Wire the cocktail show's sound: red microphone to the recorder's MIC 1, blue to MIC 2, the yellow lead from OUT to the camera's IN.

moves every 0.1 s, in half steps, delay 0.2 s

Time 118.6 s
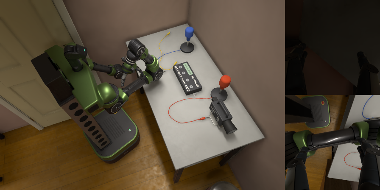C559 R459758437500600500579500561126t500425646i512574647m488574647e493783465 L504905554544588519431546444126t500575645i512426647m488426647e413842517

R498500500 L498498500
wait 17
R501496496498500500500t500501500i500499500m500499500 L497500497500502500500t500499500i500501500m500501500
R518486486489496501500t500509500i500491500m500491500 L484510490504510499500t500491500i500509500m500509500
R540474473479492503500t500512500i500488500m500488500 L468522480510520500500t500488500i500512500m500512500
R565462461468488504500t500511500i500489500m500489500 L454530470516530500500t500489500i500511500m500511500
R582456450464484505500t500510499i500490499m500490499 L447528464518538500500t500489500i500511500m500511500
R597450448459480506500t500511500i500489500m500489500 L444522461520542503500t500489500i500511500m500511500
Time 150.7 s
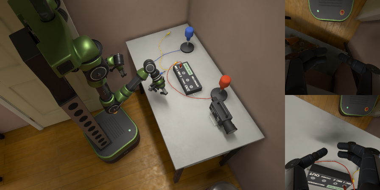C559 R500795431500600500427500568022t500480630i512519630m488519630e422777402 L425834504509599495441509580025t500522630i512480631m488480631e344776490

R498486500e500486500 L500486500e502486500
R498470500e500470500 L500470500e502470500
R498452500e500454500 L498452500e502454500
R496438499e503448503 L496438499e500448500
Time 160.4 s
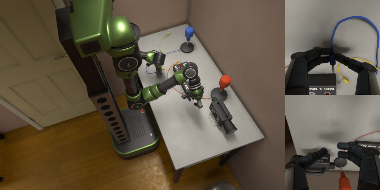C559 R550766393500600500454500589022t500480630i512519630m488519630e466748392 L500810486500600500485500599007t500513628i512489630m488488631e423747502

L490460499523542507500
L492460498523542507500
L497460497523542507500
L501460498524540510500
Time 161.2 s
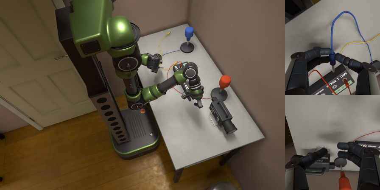C559 R550766393500600500454500589022t500480630i512519630m488519630e466748392 L498796486497596527535476590007t500513628i512489630m488488631e423747505

L521466492529534514500
L526468492531532514500
L530470491533532515500
L535470488533532515500
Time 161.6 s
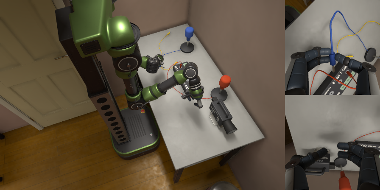C559 R550766393500600500454500589022t500480630i512519630m488519630e466748392 L501790486498590544556465575007t500513628i512489630m488488631e426747503

L540472486535530515500
L545476483535530515500
L550478482535528515500
L556480482534528517500
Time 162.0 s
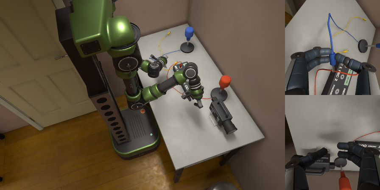C559 R550766393500600500454500589022t500480630i512519630m488519630e466748392 L507785484499580561572458556007t500513628i512489630m488488631e431748499

L561482482534528517500
L567484482534528517500
L571488481534528519500
L575490482532530519500
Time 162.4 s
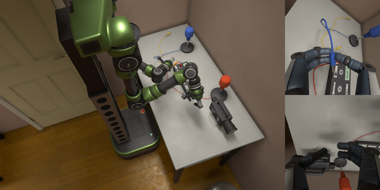C559 R550766393500600500454500589022t500480630i512519630m488519630e466748392 L517781482503565576584457534007t500513628i512489630m488488631e438748493

L579490483532530519500
L579492483530532518500
L578490485531534516500
L573490488529536516500
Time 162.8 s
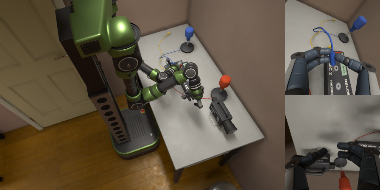C559 R550766393500600500454500589022t500480630i512519630m488519630e466748392 L530779479510550586592463511007t500513628i512489630m488488631e445747487

L566486490529536514500
L555486492527536513500
L544488495530536512500
L532492500532536512500
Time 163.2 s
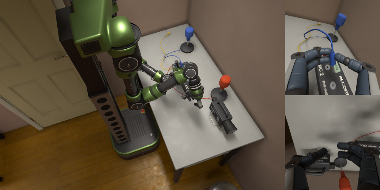C559 R550766392500600500454500589022t500480630i512519630m488519630e466748392 L543777476523536590595473486007t500513628i512489630m488488631e449746484

L522498505532534510500
L512506508534532511500
L502516513536530514500
L495526515537528516500
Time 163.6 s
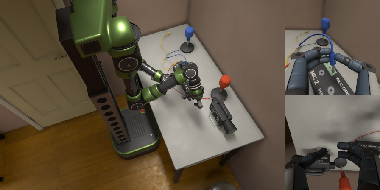C559 R550766392500600500454500589022t500480630i512519630m488519630e466748392 L551775476540522589592484463007t500513628i512489630m488488631e447746486

L488536519535526515500
L483550520533524515500
L484560518529520514500
L487562513520512511500
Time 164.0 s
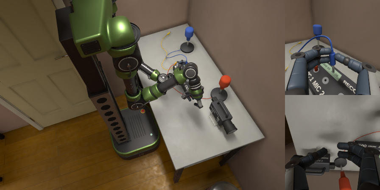C559 R550766393500600500454500589022t500480630i512519630m488519630e466748392 L551778478553507584584502446007t500513628i512489630m488488631e442747491

L494552506
L497534501
L498516499
hold
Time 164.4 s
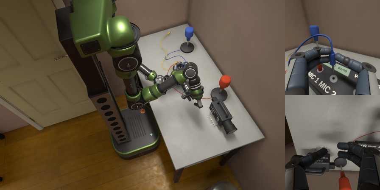C559 R550766393500600500454500589022t500480630i512519630m488519630e466748392 L549788480560500580579515440007t500513628i512489630m488488631e440748492

hold
hold
hold
hold
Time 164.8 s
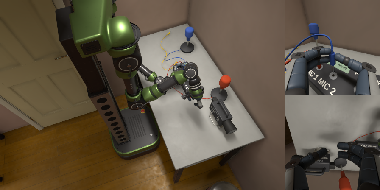C559 R550766393500600500454500589022t500480630i512519630m488519630e466748392 L550790480560500580579515440007t500513628i512489630m488488631e441747492

hold
hold
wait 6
L497508501
L499516504
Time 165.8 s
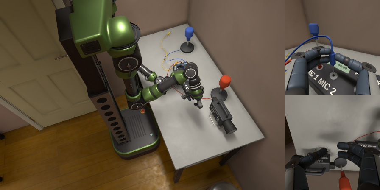C559 R550766393500600500454500589022t500480630i512519630m488519630e466748392 L549790480560500580579515440007t500513628i512489630m488488631e441748492

L499520504
L499520504
L497516501
L497512501
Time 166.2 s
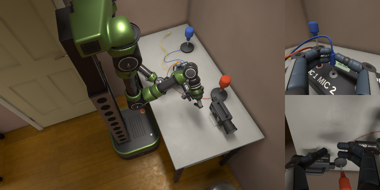C559 R550766393500600500454500589022t500480630i512519630m488519630e466748392 L550793480560500580579515440007t500513628i512489630m488488631e442747491

L498512499
L498512499
L498510499
hold
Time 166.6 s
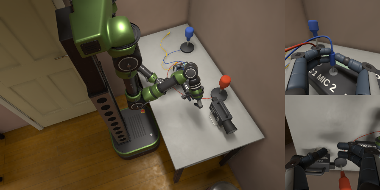C559 R550766393500600500454500589022t500480630i512519630m488519630e466748392 L550796480560500580579515440007t500513628i512489630m488488631e443747490

hold
hold
L497506501t500490494i500508495m500509495
L497514501t500487491i500511493m500512493
L497522501t500486491
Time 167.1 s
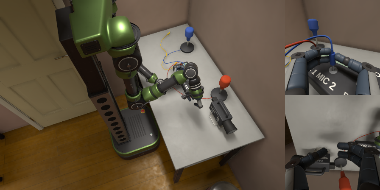C559 R550766393500600500454500589022t500480630i512519630m488519630e466748392 L550797480560500580579515440007t500513628i512489630m488488631e444747490

L497526501i500511494
L497530501
L497530501
L497532503
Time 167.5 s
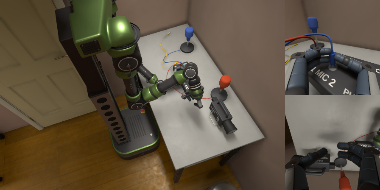C559 R550766393500600500454500589022t500480630i512519630m488519630e466748392 L550800480560499580579515440006t500512627i512489630m488488631e446746488

L497532503
L497526503
hold
L495520503
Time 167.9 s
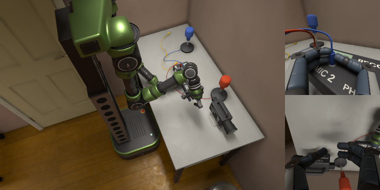C559 R549766393500600500454500589022t500480630i512519630m488519630e466748392 L550803480560499580579514441006t500511627i512489630m488487631e449746486

hold
hold
L495508503
L495496503
L495494503
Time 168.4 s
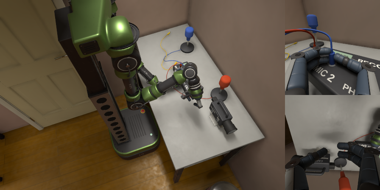C559 R549766393500600500454500589022t500480630i512519630m488519630e466748392 L550803480560499580579514441006t500511627i512488630m488487631e449746486

hold
L497496501503500499500
hold
hold
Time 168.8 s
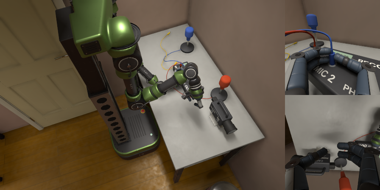C559 R550766393500600500454500589022t500480630i512519630m488519630e466748392 L550803480560500580579515440006t500511627i512489630m488487631e447747487

hold
L497500501
L497504501m500513493
Lt500493495i500507496m500508495
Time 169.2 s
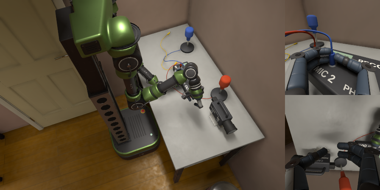C559 R550766392500600500454500589022t500480630i512519630m488519630e466748392 L550802480560499580579515441006t500511627i512489630m488488631e448746487

Lt500502500i500498499m500499498
Lt500509502i500492501m500493500
L497504501t500510502i500491500m500492500
Lt500510502i500492500m500493500
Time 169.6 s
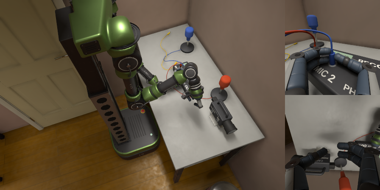C559 R550766393500600500454500589022t500480630i512519630m488519630e466748392 L550803480560499580579515441011t500514628i512486630m488485630e448746486

Lt500504501i500496500m500497500
Li500499500
L494498498t500499500
L481496479
L466488462498498499500
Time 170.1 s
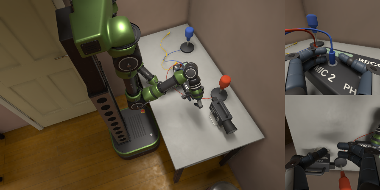C559 R550766393500600500454500589022t500480630i512519630m488519630e466748392 L550803480560499580579515441026t500522630i512479630m488479630e448746486

L458466453494494494500
L458444459487488487500
L462428475480478483500
L463424492475472479500
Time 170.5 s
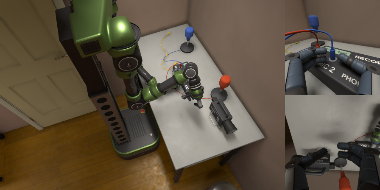C559 R550766393500600500454500589022t500480630i512519630m488519630e466748392 L546801475559500580580514441025t500522630i512479630m488479630e446746486

L463426509473468479500t500497499i500501500m500502500
L462434519474466477500t500498500i500502500
L462442528473464479500t500497499
L459450535475462479500t500500501
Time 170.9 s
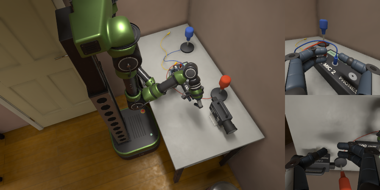C559 R550766393500600500454500589022t500480630i512519630m488519630e466748392 L539789473548505588588498452024t500521629i512480630m488480630e443747487

L459458542477462480500t500501500
L459466548478462478500
L462474553480462479500
L465482558480460477500
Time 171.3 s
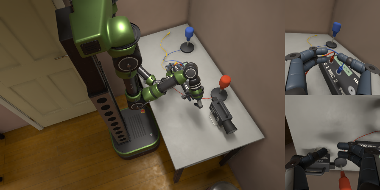C559 R550766393500600500454500589022t500480630i512519630m488519630e466748392 L532780478530515594594481473021t500520629i512481630m488481630e442747489

L469488564482460477500
L472494567480460477500
L475500572481462475500
L476506574481464475500
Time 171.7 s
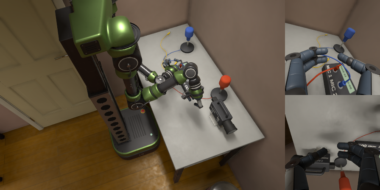C559 R550766393500600500454500589022t500480630i512519630m488519630e466748392 L526777488510524597594467498022t500520629i512481630m488481630e442747490

L479512577483464476500
L483516579481464475500
L485518579481464475500
R497500503t500496499i500504500m500504500 L488520578479464474500
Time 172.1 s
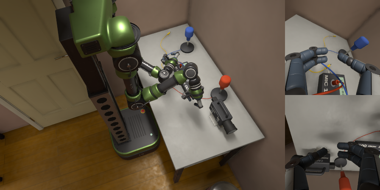C559 R550766393500600500454500589022t500480630i512519630m488519630e466748392 L521779502491536593585454526022t500520629i512481630m488481630e441748492

R494506519t500488499i500512500m500513500 L488522578479466474500
R487512540501498498500t500480510i500520511m500520511 L488522576478466472500
R484518564501494496500t500481515i500520515m500520515 L489524574477466474500
R481518584502488494500t500487512i500514512 L489524572477466474500
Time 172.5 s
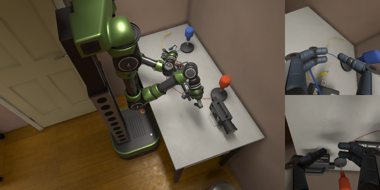C559 R550767394500600500454500589035t500473630i512525631m488526631e465748392 L519783515479550584569447549022t500520629i512481630m488481630e441748494

R481514603502482492500t500494506 L492524571477466474500
R483506618502478492500 L492526569477466474500
R484498627504474493500 L495526568479466474500
R487492630504470493500 L495526568479466474500
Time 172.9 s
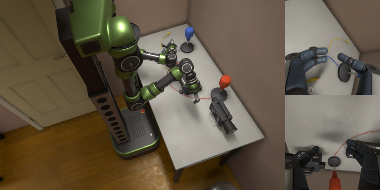C559 R547769406503600500449501586069t500457643i512543645m488543645e464748391 L518787526472563573551445566022t500520629i512481630m488481630e442748495

R487488630506466494500 L497524568479466474500
R489484631506466494500 L497524568479466474500
R489482631506466496500 L498524566479464474500
R489482631505466497500 L499524567481464475500
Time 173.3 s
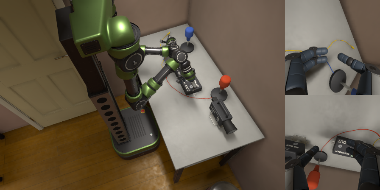C559 R545769428507600502436503576070t500456644i512543645m488543645e467748392 L517792537470576558528449581022t500520629i512481630m488481630e444747497

R489484631503466497500 L503524570481464475500
R489486631503468499500 L504526573481464475500
R489490633503470499500 L505526575483464476500
R489496631502470501500 L507526576483462476500
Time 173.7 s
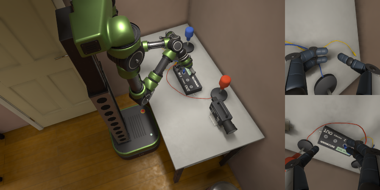C559 R544766451508599506422503562070t500456644i512543645m488543645e474747400 L517797549471586541502457590022t500520629i512481630m488481630e448747499

R489504631502474501500 L510526581485462476500
R488512629501476503500 L511526583485462476500
R488524629499480504500 L512526588485462474500
R485536623497484503500 L512524592485460474500
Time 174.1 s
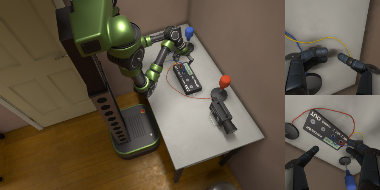C559 R542766473507599507412503547070t500456644i512543645m488543645e480745411 L519802562477594526476469592022t500520629i512481630m488481630e454745504

R484552617496488505500 L513524597485460476500
R479568605496492505500 L514524599486460477500
R476584589496498505500 L517524598486462479500
R472598573494502504500 L519522592488462479500
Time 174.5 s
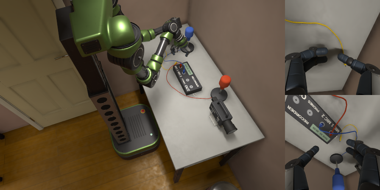C559 R540771495504600506408502538070t500456644i512543645m488543645e484741425 L522806577486598512452483586022t500520629i512481630m488481630e463742514

R469608551494506504500 L519520578489468482500
R466612535494508504500 L516520560492474487500
R466606521497508503500 L510512535496484492500
R468592515 L506504514
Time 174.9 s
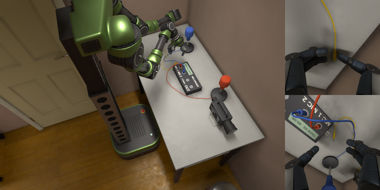C559 R535790510501600501408500538070t500456644i512543645m488543645e485735437 L526812595498600501431497572022t500520629i512481630m488481630e474732530

R472576508500502500500 L499498502
R477558505
R485536501
hold
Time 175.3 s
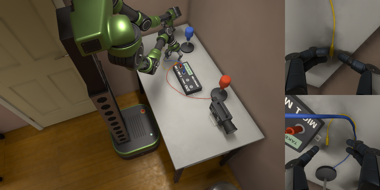C559 R531804513500600500409500541070t500456644i512543645m488543645e485733440 L527813598500600500427500569022t500520629i512481630m488481630e476730533

hold
hold
R499498497
hold
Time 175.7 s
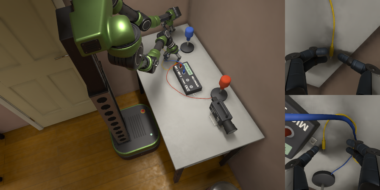C559 R529809514500600500409500541070t500456644i512543645m488543645e485732442 L527813598500600500427500569022t500520629i512481630m488481630e476730533

hold
hold
L497496495
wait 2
L499496496
hold
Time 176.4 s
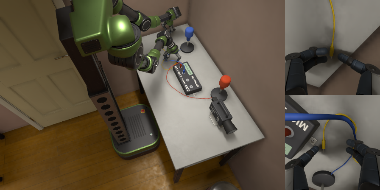C559 R529809514500600500409500541070t500456644i512543645m488543645e485732441 L527813598500600500427500569022t500520629i512481630m488481630e476730533

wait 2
R499516496
R502534494
R502542494
R499536496
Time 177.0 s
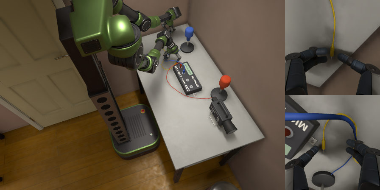C559 R529811513500600500409500541070t500456644i512543645m488543645e485732442 L527813598500600500427500569022t500520629i512481630m488481630e476730533

R499524496
R499516497t500503496i500497496m500498496
R499510497t500504500i500497500m500497500
R499510497t500509499i500494499m500494499
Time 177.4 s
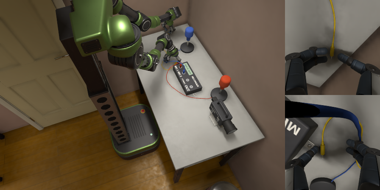C559 R529817513500600500409500541070t500456644i512543645m488543645e486730444 L527813598500600500427500569022t500520629i512481630m488481630e476730533

R499510497t500512498i500491499m500491499
R497514495t500514496i500489498m500489498
R497518495
R498520493i500494498m500494498
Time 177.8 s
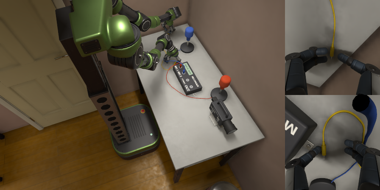C559 R530818514500600500409500541054t500465642i512536643m488537643e486730445 L527813597500600500427500569022t500520629i512481630m488481630e476730533

R501522492t500503498i500495498m500495498
R501524490
R501522492t500501498i500497498m500496498
Rt500501498i500497498
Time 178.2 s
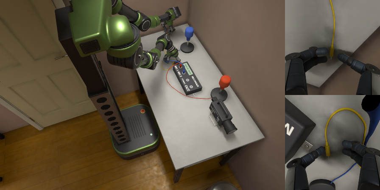C559 R529818514500600501409500541041t500473638i512531640m488531640e487729446 L526813597500600500427500569022t500520629i512481630m488481630e476730533

Rt500501498m500497498 L500500500
Rt500501498i500497498m500497498
L500502500
Rt500501498i500497498m500498498 L499516497
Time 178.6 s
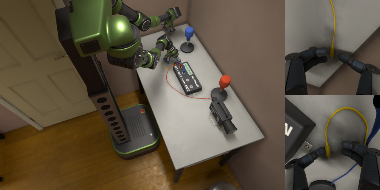C559 R530819514500600500409500541038t500474635i512529637m488530637e487728447 L527813597500600500427500569022t500520629i512481630m488481630e477729533

Rt500509491i500490492m500490492 L499534496
L499540496
Rt500512493i500487494m500487494 L499534496
Ri500492498m500492498 L499522497
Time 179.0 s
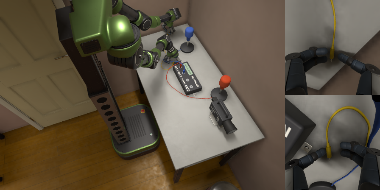C559 R530821513500600500409500541027t500479629i512523631m488523631e487728447 L527817597500600500427500569022t500520629i512481630m488481630e477729534

L496514494
Rt500494505i500503503m500503503 L497504497
Rt500493505
Lt500500501
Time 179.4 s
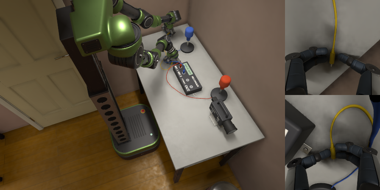C559 R530821513500600500409500541009t500488624i512514628m488514628e487728447 L527821598500600500427500569021t500520629i512481630m488481630e480726535

hold
Rt500496502
hold
R499498497t500496503 L499498497
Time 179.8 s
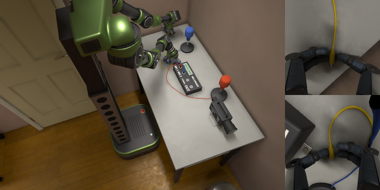C559 R529821513500600500409500541018t500483628i512517630m488518630e487728447 L527821598500600500427499569021t500520629i512481630m488481630e480726536

hold
Rt500496503 Lt500501501
Lt500501501
Lt500501501
